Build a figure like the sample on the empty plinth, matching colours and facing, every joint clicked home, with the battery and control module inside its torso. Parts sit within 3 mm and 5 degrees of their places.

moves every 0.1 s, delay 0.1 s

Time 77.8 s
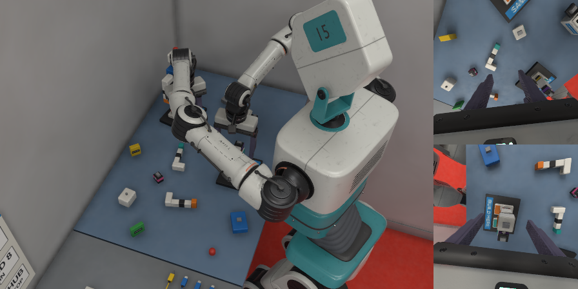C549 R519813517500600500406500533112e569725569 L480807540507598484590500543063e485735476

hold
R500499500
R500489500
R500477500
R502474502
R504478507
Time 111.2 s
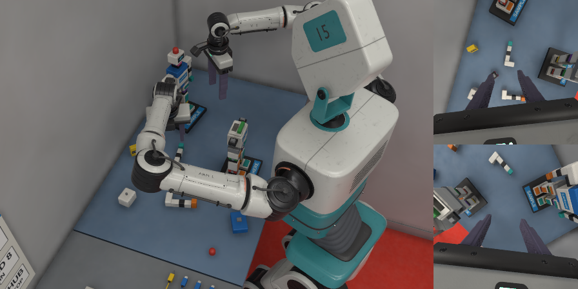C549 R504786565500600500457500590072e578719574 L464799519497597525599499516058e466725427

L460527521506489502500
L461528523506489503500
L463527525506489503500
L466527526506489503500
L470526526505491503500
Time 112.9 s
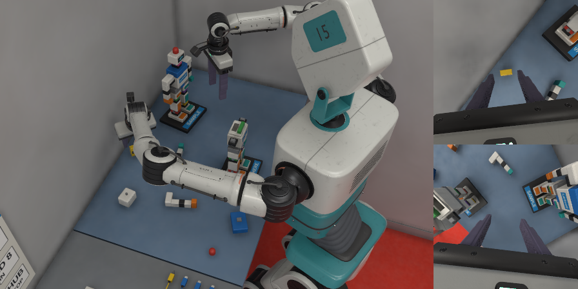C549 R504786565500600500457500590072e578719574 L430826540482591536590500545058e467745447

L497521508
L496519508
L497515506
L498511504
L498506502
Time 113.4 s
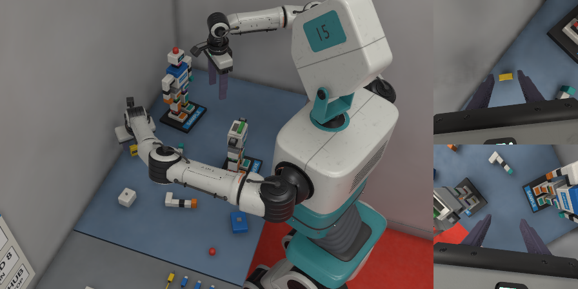C549 R504786565500600500457500590072e578719574 L428836544482591536590500544058e470752454

hold
hold
hold
L500499500500499500460
L500500500500499500460
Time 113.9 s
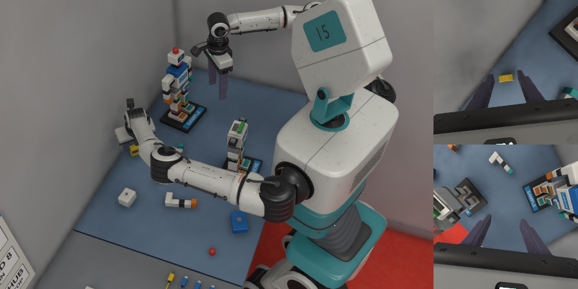C549 R504786565500600500457500590072e578719574 L428837544482591536589500545058e471753455

L500500500500500500460
L500500500500500500460
L500500500500500500490
L500500500500500500490
L501494499500500500490
L502483498500499500500
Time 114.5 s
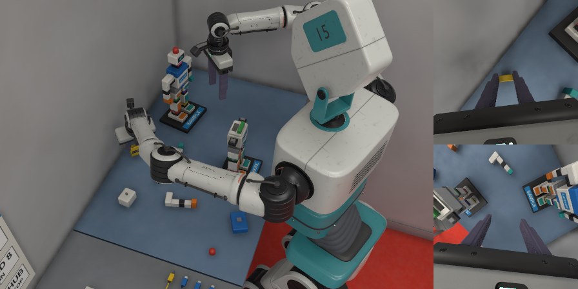C549 R504786565500600500457500590072e578719574 L428837544482591536589500545035e471753455

L508473496500496500500
Re501500500 L519467491500493500500e492467484
L529465486499491500500
L535465483499490499500
L538466484499490499500
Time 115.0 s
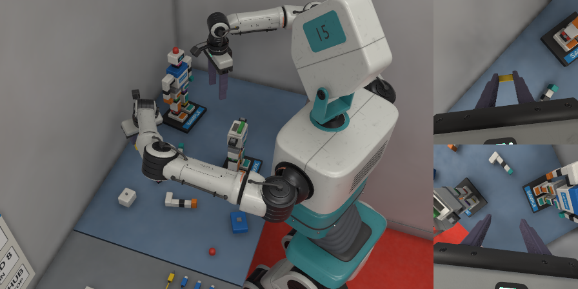C549 R504786565500600500457500590072e578719574 L436823541478591535584500554035e467739447

L540468484499490499500
L541469485500489500500
L542470486500489500500
L543471488499490499500
L545471489499490499500e511473505
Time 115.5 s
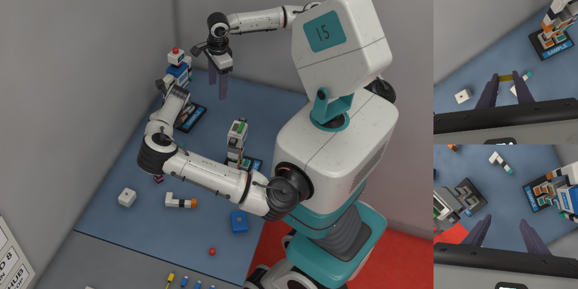C549 R504786565500600500457500590072e578719574 L458805532471591530572500570035e468723440

L546472489499490499500
L546473490499490499500
L546474492499490500500
L547475493499490500500
L549476494500490499500
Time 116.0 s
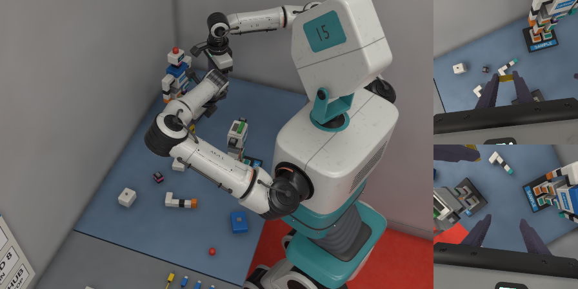C549 R504786565500600500457500590072e578719574 L482789527466591524557500582035e475709444

L550477495500490499500e526476521
L548480496499490500500
L546483498499490500500
L539489500500492499500
L529497500500494499500
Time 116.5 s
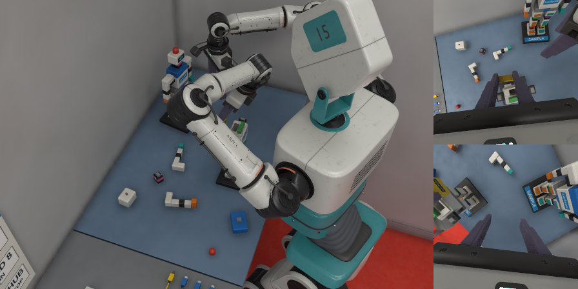C549 R504786565500600500457500590072e578719574 L509778524462591516540500592035e489698456

L517501500500496500500
L507502501500498500500
hold
hold
hold
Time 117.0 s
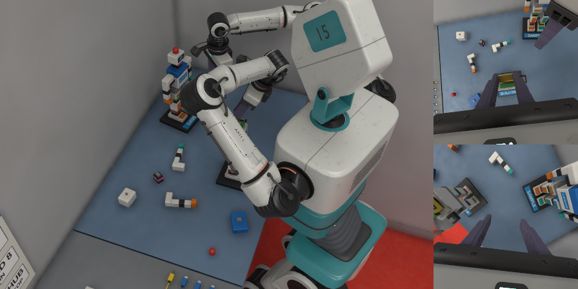C549 R504786565500600500457500590072e578719574 L517777524461591514534500594035e495696461

L500504499
L501508499500500499500
L501510500
L500509500
L500505500
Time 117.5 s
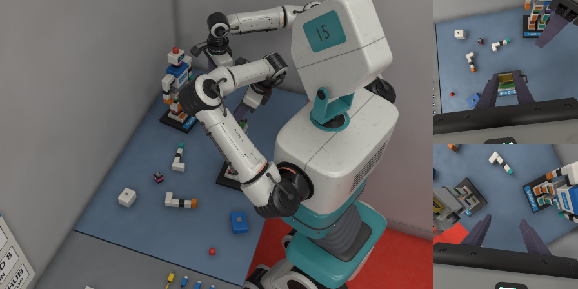C549 R504786565500600500457500590072e578719574 L517780524462592514534500594035e494697462

hold
hold
L500508500
L500516500
L500515500
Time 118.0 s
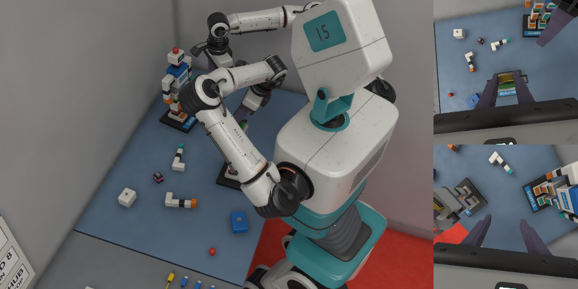C549 R504786565500600500457500590072e578719574 L517783524462592514534500594035e494698463

L501510500
L501506499
hold
hold
L499496500
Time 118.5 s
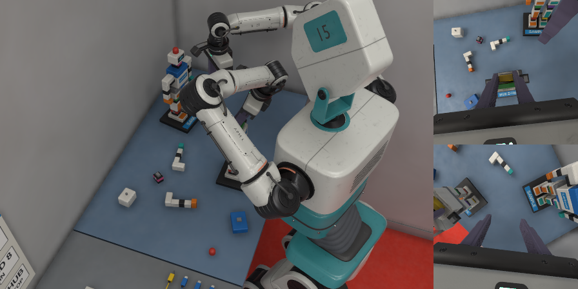C549 R504786565500600500457500590072e578719574 L518786524461591514534500594035e494699464

L500486500
L499477500
L500477499
L500486500
hold
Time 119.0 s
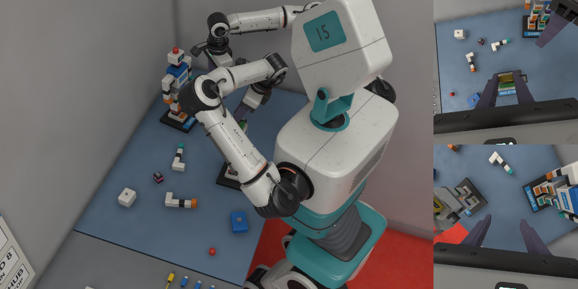C549 R504786565500600500457500590072e578719574 L518778524462592514534500594035e494697461

hold
hold
L500503500
L500507500501501501500
L500510500
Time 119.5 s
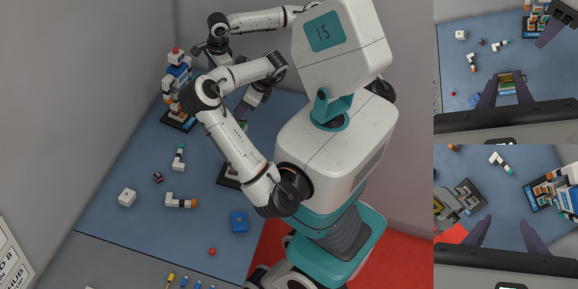C549 R504786565500600500457500590072e578719574 L518778524462591514534500594035e494696461

L501510500500500500500
hold
L500502500
hold
hold
L500508500
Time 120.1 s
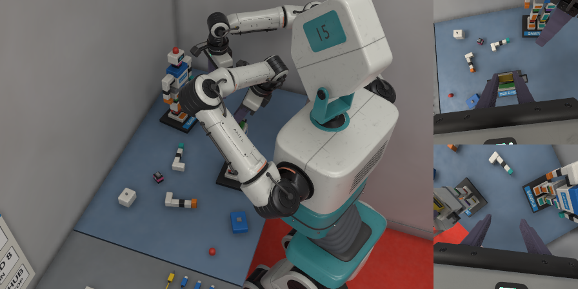C549 R504786565500600500457500590072e578719574 L518781524462591514534500594035e494698463

L500515500
L500515500
L500509500
L500506500
hold
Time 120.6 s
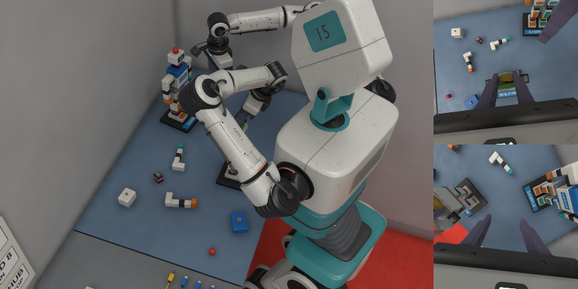C549 R504786565500600500457500590072e578719574 L518786524461591515534500594035e494699464

hold
L500496500
L500486499
L500477500
L500477500
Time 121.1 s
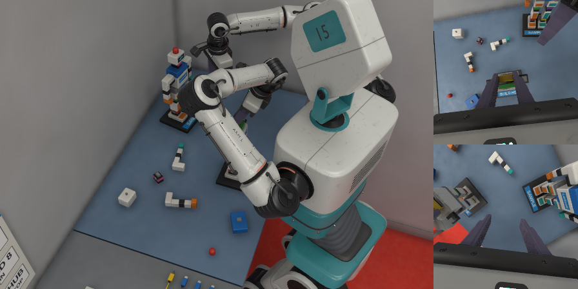C549 R504787565500600500457500590072e578719574 L518782524462591514534499594035e494699463

L500486500
hold
hold
hold
L501503499
L501507499
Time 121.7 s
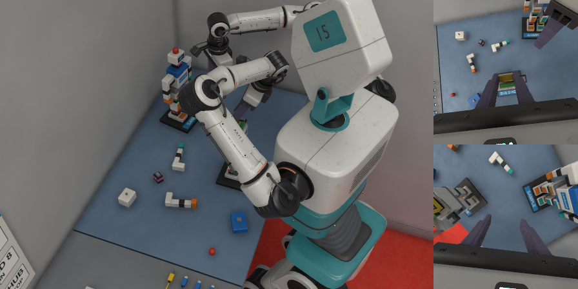C549 R504786565500600500457500590072e578719574 L518777524462591514534500594035e494696461

L501510500e502500503
L501510500
R500500500
L500502500
hold
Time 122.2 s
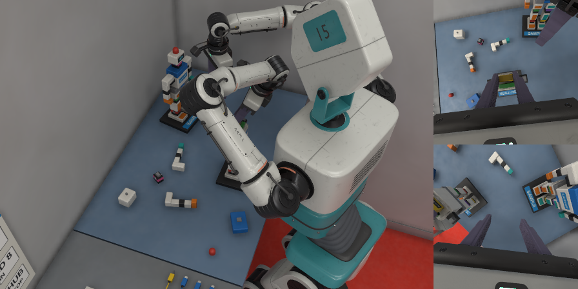C549 R504786565500600500457500590072e578719574 L518781524461591514534500594035e495697462

hold
L501508500
L500515500
L500515500
L500510500
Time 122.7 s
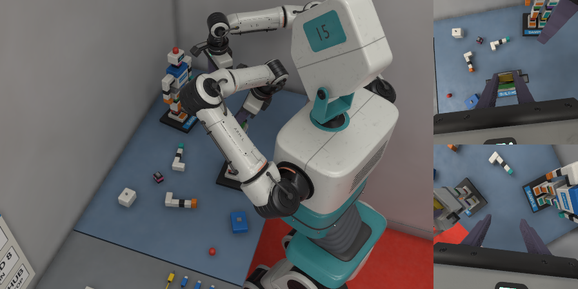C549 R504786565500600500457500590072e578719574 L518786524461591514534500594035e494698464

hold
hold
hold
L500495499
L500485499
L500477500
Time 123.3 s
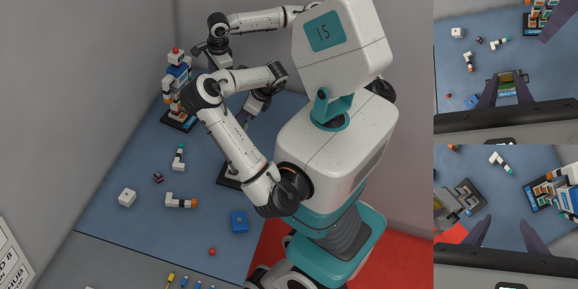C549 R504786565500600500457500590072e578719574 L518785524461591514534500594035e494698464

L501477500
L501486500
hold
hold
hold
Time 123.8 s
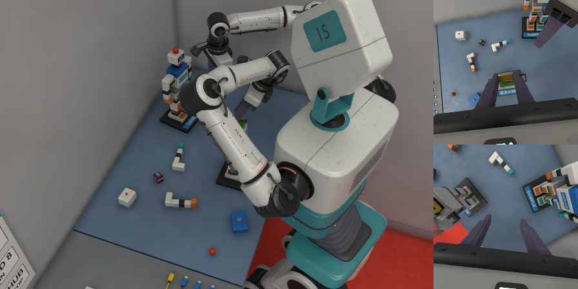C549 R504786565500600500457500590072e578719574 L518777524462591514534500594035e495696461

L498502501500499500500
L497504501
L498505501
L499506500
L500507500
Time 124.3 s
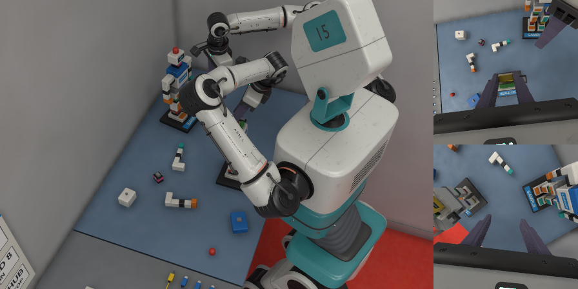C549 R504786565500600500457500590072e578719574 L517779524462591514533500594035e494696462

L500508500
L500506500
hold
hold
hold
L499508500
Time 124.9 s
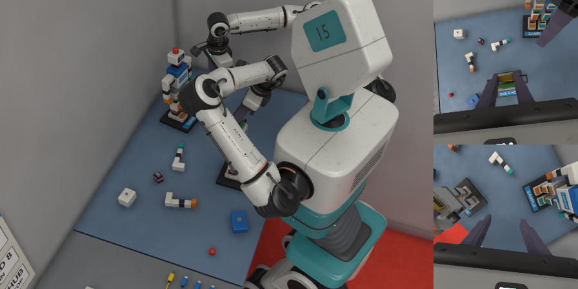C549 R504786565500600500457500590072e578719574 L517781524462591514533500594035e494697463

L499515500
L500515501
L499510501500500500500
hold
L499506500
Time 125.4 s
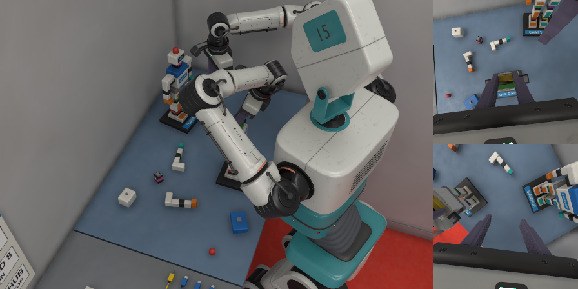C549 R504786565500600500457500590072e578719574 L517786524461591514533500594035e494699464

hold
hold
L499496500
L499486500
L499477500
L500476500
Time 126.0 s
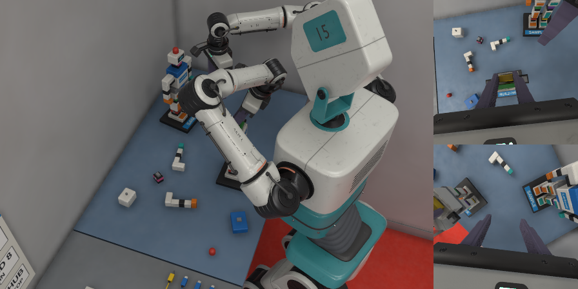C549 R504787565500600500457500590072e578719574 L517784524462592514533500594035e494699463

L500486500
hold
hold
L501501500501500504500
L502502500503500508500
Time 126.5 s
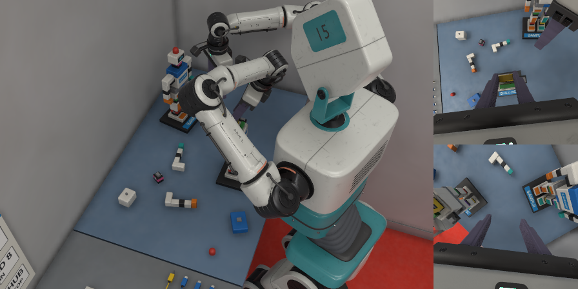C549 R504786565500600500457500590072e578719574 L517777524462591514533500594035e494696461

L503502500503500509500
L503502500503500508500
hold
hold
L500500500500500500500
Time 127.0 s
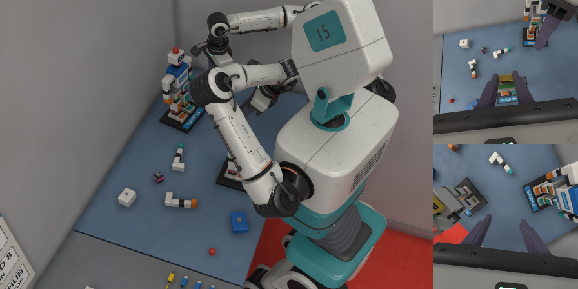C549 R504786565500600500457500590072e578719574 L518778524450585518533500594035e501693465

hold
hold
L500496500
L500492500
L500493500
